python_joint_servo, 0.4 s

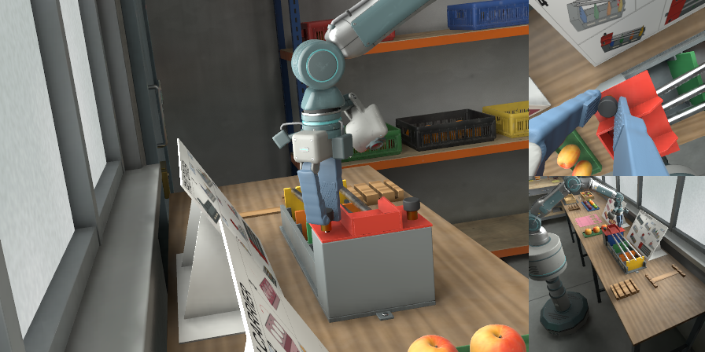R joints 56 52 69 -1 59 -138, 419 -575 1011, 0 -1 -100, -99 13 0, 26. Torso joints 272. Base. Camera 1349 -153 1343, -84 -48 -24, -47 87 -11
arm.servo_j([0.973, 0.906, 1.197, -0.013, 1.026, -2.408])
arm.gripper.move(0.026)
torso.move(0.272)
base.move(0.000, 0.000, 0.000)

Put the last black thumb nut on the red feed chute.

arm.servo_j([0.959, 0.892, 1.225, -0.004, 1.011, -1.476])
arm.gripper.move(0.000)
